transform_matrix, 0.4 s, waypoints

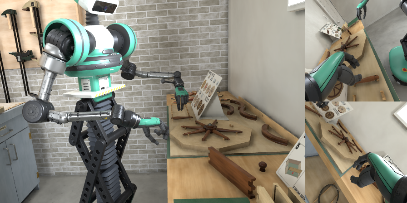R 367 -102 946, 36 20 -91, 58 71 39, 26, tips 15 26 124, 24 67 125, 6 67 125, -10 40 66, -21 39 60. L 275 400 943, 1 -14 -99, -56 82 -13, 26, tips 15 -26 124, 24 -67 126, 7 -67 125, -10 -40 66, -21 -39 59. Base. Camera 775 -974 1344, -43 87 -23, 90 43 -7
right matrix: -0.728 0.583 0.361 0.367 0.671 0.714 0.200 -0.102 -0.141 0.388 -0.911 0.946; gripper: 0.026; thumb: 0.015 0.026 0.124; index: 0.024 0.067 0.125; middle: 0.006 0.067 0.125; ring: -0.010 0.040 0.066; little: -0.021 0.039 0.060
left matrix: -0.832 -0.555 0.013 0.275 -0.551 0.822 -0.144 0.400 0.069 -0.127 -0.990 0.943; gripper: 0.026; thumb: 0.015 -0.026 0.124; index: 0.024 -0.067 0.126; middle: 0.007 -0.067 0.125; ring: -0.010 -0.040 0.066; little: -0.021 -0.039 0.059
base: 0.000 0.000 0.000

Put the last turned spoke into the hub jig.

right thumb: 0.015 0.027 0.124; middle: 0.006 0.068 0.125; ring: -0.010 0.041 0.066
left matrix: -0.928 -0.359 0.103 0.262 -0.373 0.891 -0.259 0.414 0.001 -0.278 -0.960 0.915; thumb: 0.014 -0.026 0.124; ring: -0.010 -0.041 0.065
